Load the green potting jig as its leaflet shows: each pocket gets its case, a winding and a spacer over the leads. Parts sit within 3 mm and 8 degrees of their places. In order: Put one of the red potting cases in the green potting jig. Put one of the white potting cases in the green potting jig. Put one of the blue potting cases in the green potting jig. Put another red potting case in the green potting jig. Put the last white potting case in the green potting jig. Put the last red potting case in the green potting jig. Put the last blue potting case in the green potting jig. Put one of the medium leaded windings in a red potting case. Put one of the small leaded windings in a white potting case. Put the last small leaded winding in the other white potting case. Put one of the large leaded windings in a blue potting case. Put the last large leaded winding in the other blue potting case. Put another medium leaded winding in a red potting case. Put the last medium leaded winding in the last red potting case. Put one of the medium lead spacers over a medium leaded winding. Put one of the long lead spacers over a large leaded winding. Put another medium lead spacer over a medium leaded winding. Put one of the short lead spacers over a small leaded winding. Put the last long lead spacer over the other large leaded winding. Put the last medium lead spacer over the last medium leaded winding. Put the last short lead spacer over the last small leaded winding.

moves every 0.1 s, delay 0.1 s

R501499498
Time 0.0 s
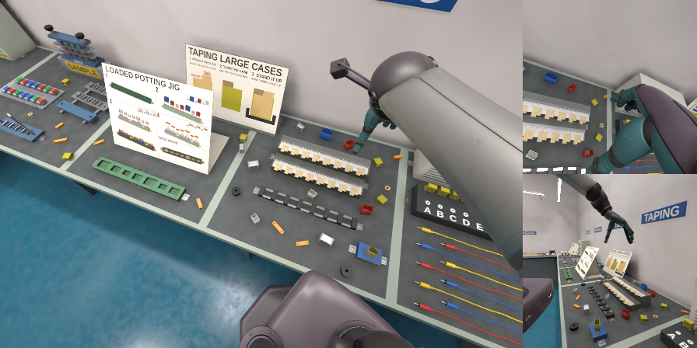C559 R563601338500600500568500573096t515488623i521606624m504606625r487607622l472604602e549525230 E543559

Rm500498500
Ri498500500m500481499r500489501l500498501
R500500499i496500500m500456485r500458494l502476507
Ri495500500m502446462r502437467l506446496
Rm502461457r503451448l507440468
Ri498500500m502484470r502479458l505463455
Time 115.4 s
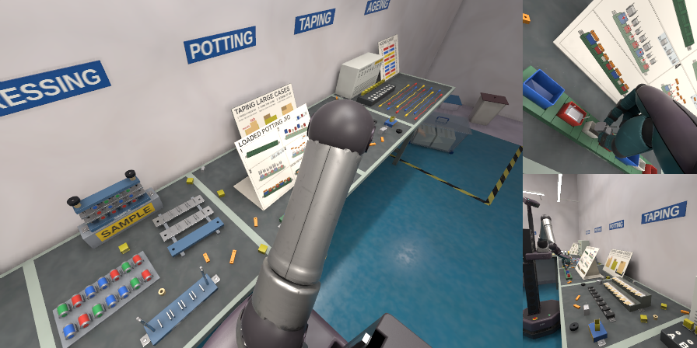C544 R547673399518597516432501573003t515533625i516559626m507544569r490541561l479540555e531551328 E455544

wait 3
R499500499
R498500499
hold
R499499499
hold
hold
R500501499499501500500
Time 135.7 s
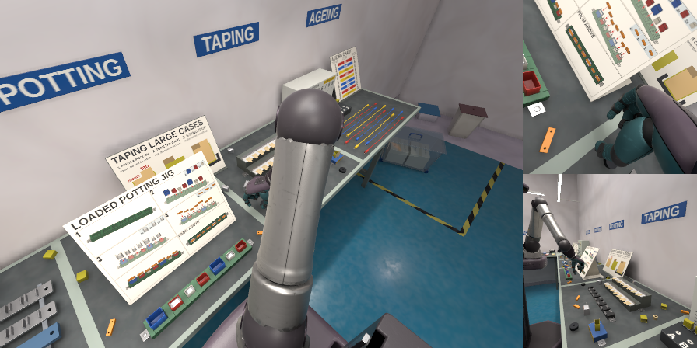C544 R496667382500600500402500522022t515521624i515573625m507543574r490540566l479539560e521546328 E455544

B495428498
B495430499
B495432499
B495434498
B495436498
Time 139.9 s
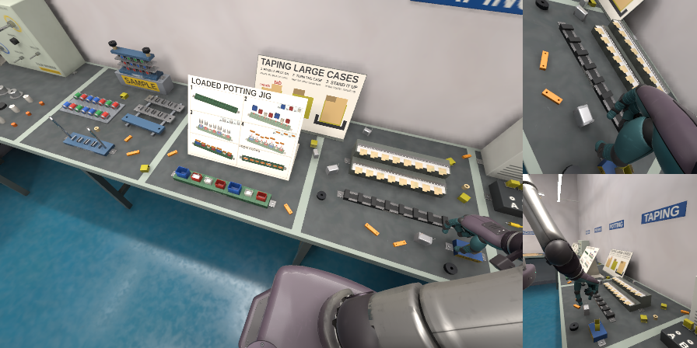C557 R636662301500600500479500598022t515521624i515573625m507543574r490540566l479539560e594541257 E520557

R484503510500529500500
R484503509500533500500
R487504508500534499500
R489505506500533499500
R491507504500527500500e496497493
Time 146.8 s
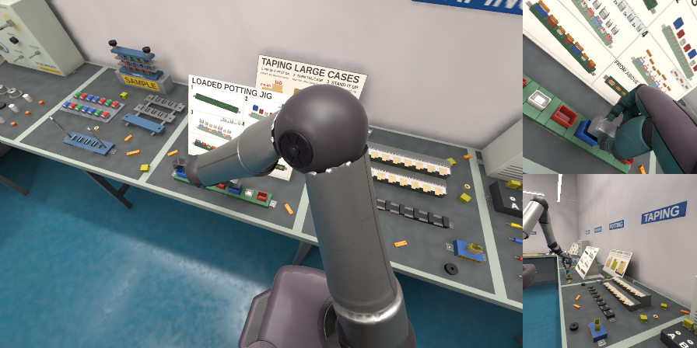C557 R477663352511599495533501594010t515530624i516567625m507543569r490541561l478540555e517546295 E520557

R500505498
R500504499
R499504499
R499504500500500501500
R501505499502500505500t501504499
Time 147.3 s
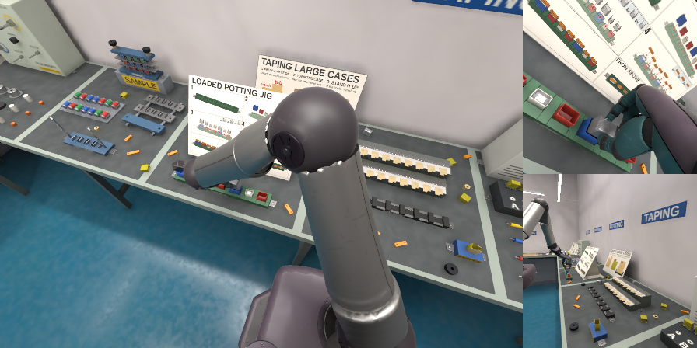C557 R477665351513599495534500594010t515530624i516567625m507543569r490541561l478540555e515548296 E520557

R504507498503500509500
R505509497503500509500
R504511498502500507500
R502508498
R501504499501500502500
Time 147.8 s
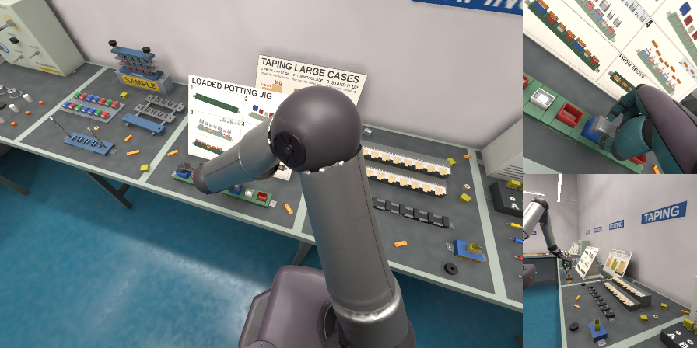C557 R477670351502600498534501594009t515531624i516567625m507543569r490541561l478540555e515548296 E520557

hold
hold
hold
Rt500502500i500498500
Rt500499500i500499500
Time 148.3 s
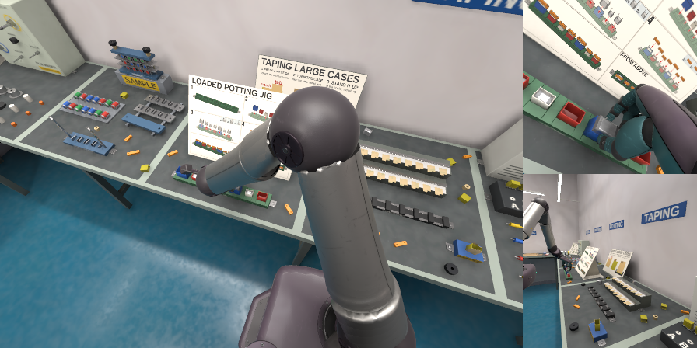C557 R477670351501600499534501594010t515531624i516567625m507543569r490541561l478540555e515548296 E520557

Rt500498500i500502500
Rt500497500i500503500
hold
Rt500497500i500499500m500500502r500500502l500500501
R502493499t500494500i500502500m500500504r500499503l500499502
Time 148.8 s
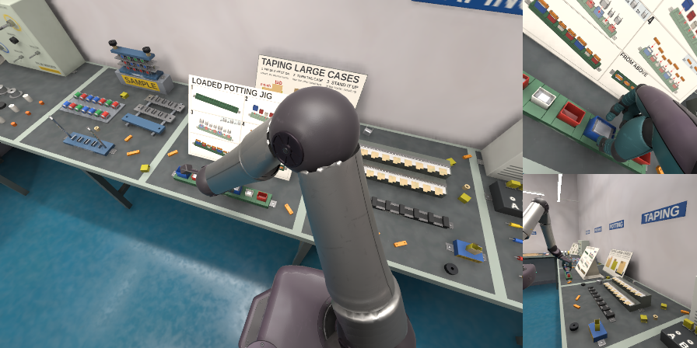C557 R477670351501600499534501594014t515527625i516570625m507543569r490541561l478540555e515548296 E520557

R505483499l501499503
R517474500r500500502l501499503
R536472502m500500502r500500502
R554477504r500500502
R567487506
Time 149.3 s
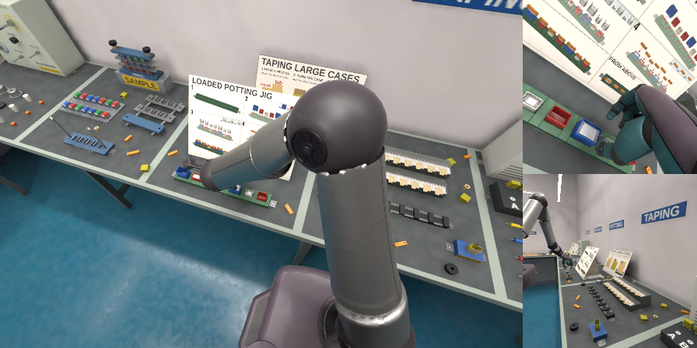C557 R485662352501600499534500594021t515522625i516572625m507543573r490540565l479539559e525540291 E520557

R573495507t500499500i500501500e528485485
R576499509e524489488
R575499512500496500500
R575499516500489500500
R572499518501484500500
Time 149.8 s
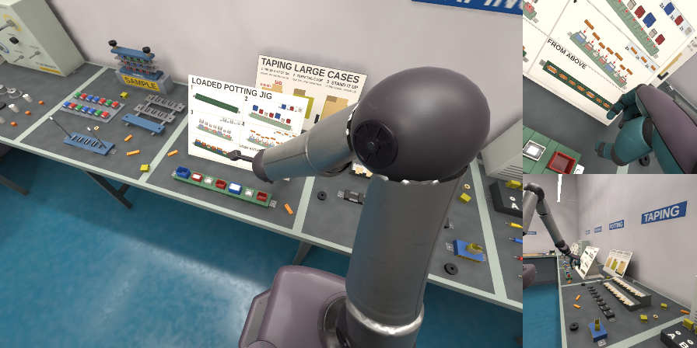C557 R518660357501600499532501595022t515521625i516573626m507543574r490540566l479539559e537535285 E520557

R566499518501481500500
R560499517500481500500
R556500517500482500500
R554499517500483501500
R553500518500482501500
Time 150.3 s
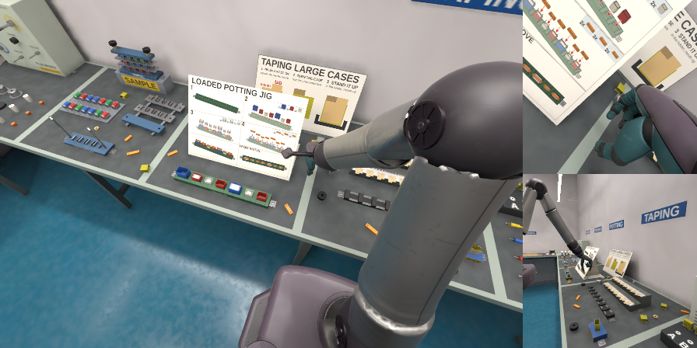C557 R546660365501600499504501600022t515521625i516573626m507543574r490540566l479539559e555536288 E520557

R554504519501481501500
R551510518501481500500
R539515514501487501500
R523516508501493500500
R509512503
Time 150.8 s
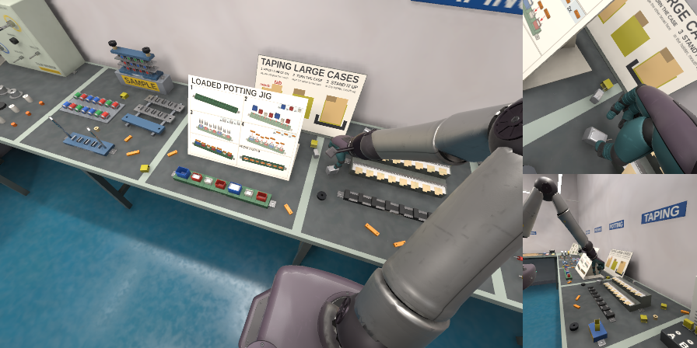C557 R566664373500600499478501598022t515521625i516573626m507543574r490540566l479539559e579545291 E520557

R503505500500499500500
hold
hold
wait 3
R499500499
hold
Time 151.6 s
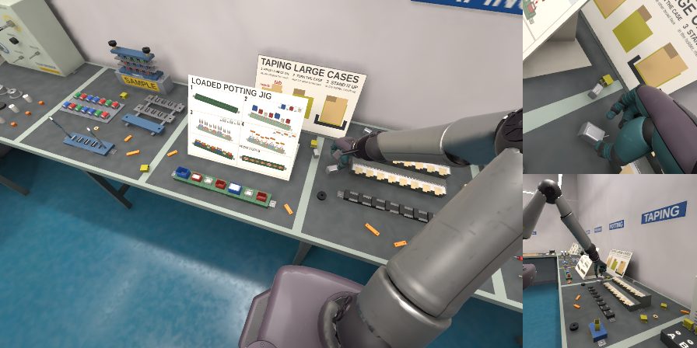C557 R568666374500600499477501597022t515521625i516573626m507543574r490540566l479539559e581547292 E520557

hold
hold
R500506499
R500514499
R500520499
R500521499t500506500i499495500
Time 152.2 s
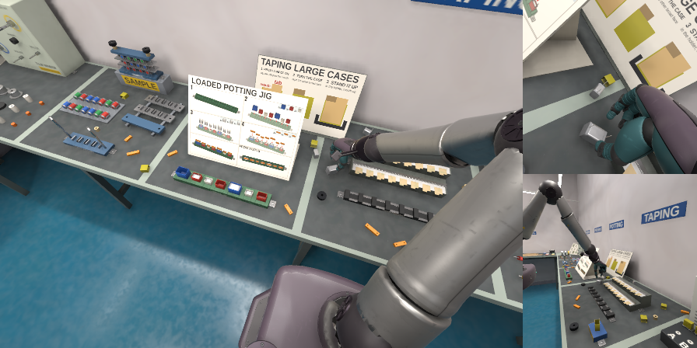C557 R568670374500600499476501597022t515521625i516573626m507543574r490540566l479539559e584550293 E520557

R500519499
R500515498t500506500i500495500
R500509499t500505500i500494500
Rt500505500i500494500
Rt500505500i501494500
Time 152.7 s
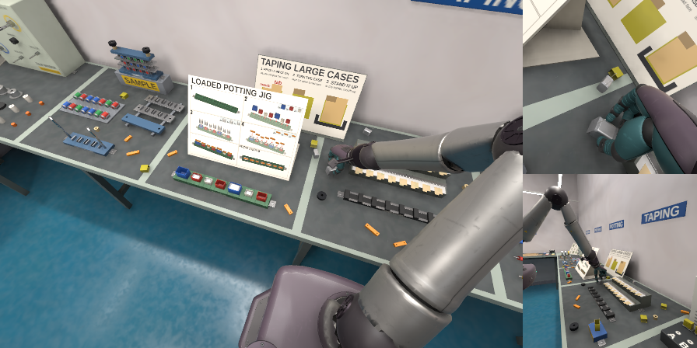C557 R568677374500600499476501597011t515528625i515566626m507543574r490540566l479539559e589555296 E520557

Rt500503499i501496499
Rt501504498i501495498m500500498r500500498l500500498
Rt500504498m500500497r500500497
Ri500496499m500500497r500500497l501500497
R500497499m500500497r500500497l501501498
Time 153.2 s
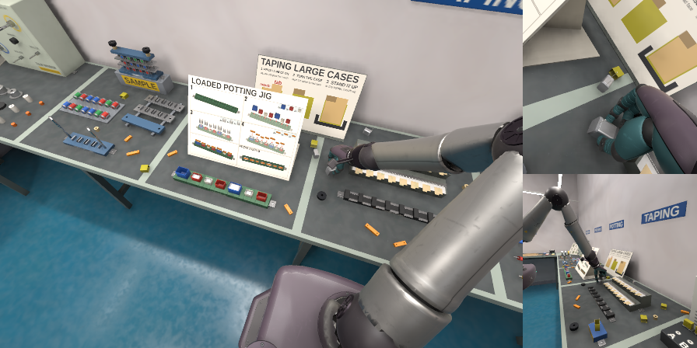C557 R568677374500600499476501597010t515528624i515564625m507543572r490540564l478539558e589555296 E520557

R500487499
R499474498
R494457496
R484447493
R465452488500504499500t501504499m500501499r500501499l500500499
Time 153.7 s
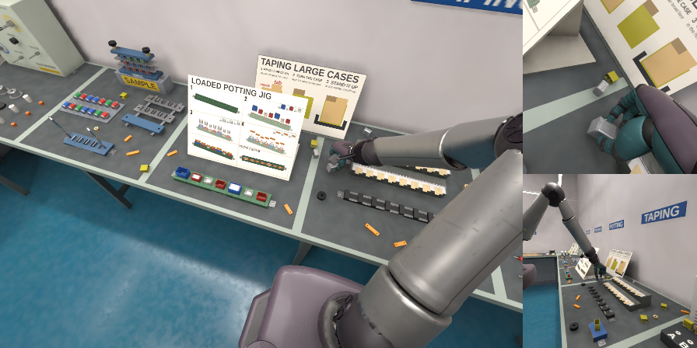C557 R566667373500600500476500597010t515529624i515565626m507543569r490540561l479540556e579545290 E520557

R448466483500507499500
R443482481501508498500
R448492482501507498500
R454498483500506499500
R458499486499505499500
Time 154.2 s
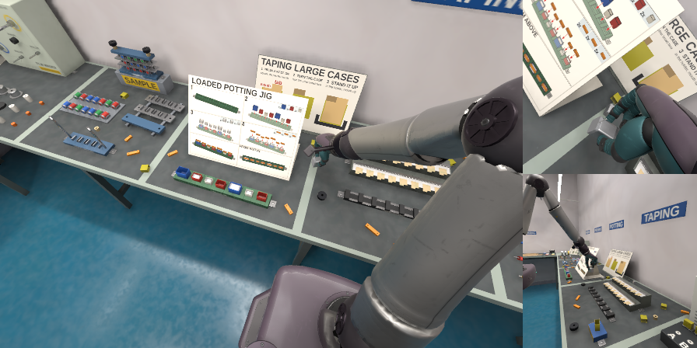C557 R545655366503600500486500599011t515529624i515565626m507544568r490541561l479540555e553534284 E520557

R461499488499505499500
R463499490500504499500
R463500490500504499500
R464500491500504499500
R462499492500504499500
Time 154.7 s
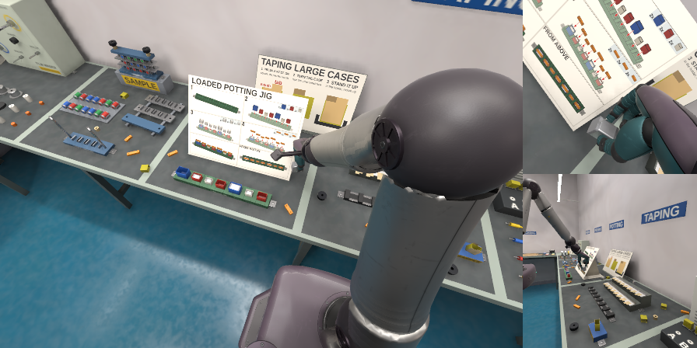C557 R528655362504600499493501600011t515529624i515565626m507544568r490541561l479540555e529534280 E520557

R461499494500505499500e439512480
R461499495501505499500
R456499496500505498500
R445499497500506498500e427533466
R433498499500507498500e421545459
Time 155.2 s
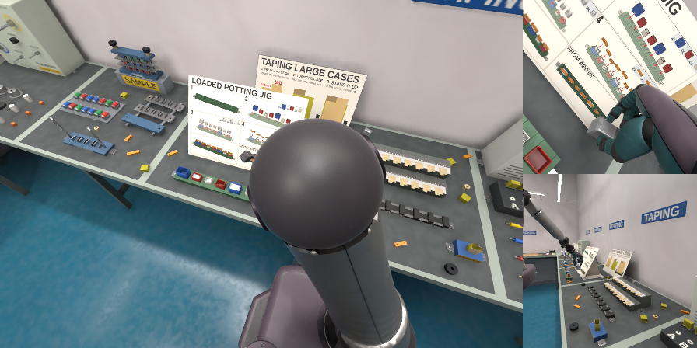C557 R509655360505600498501501600011t515529624i515565626m507544568r490541561l479540555e500542269 E520557

R426498502501508498500
R423498505501509498500
R422499507500509498500e448559474
R423500508500509498500e463550488
R424500509500509499500e474542501
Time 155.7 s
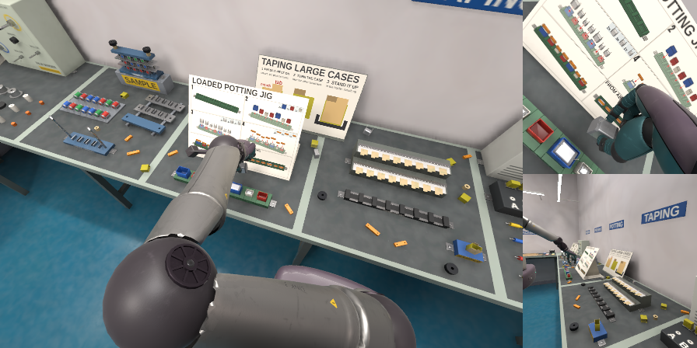C557 R476655362509600498514501599011t515529624i515565626m507544568r490541561l479540555e473567255 E520557

R424500509500509499500
R424500510500509499500
R426502510499509499500
R431508509499509499500
R443514507499507499500
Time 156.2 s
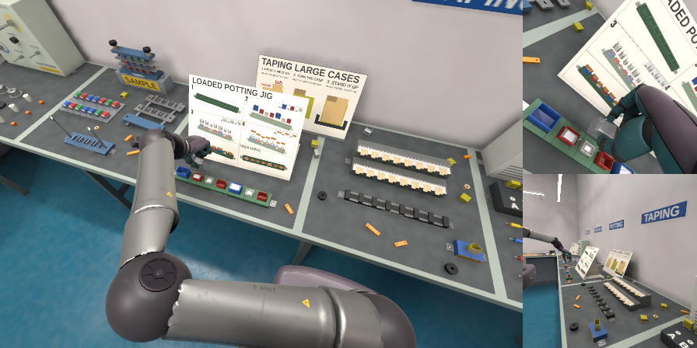C557 R442655367511599496529501596011t516529624i515565626m507544568r490541561l479540555e465587263 E520557

R462520503500504500500
R481519501
R493513500t499504500
R498504500500500501500
hold
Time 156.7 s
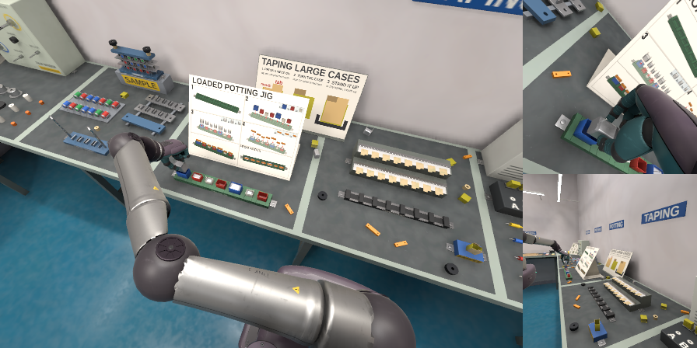C557 R429663368511599495534501594011t515529624i515565626m507544568r490541561l479540555e464596270 E520557

R501499499
hold
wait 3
R502499500
hold
hold
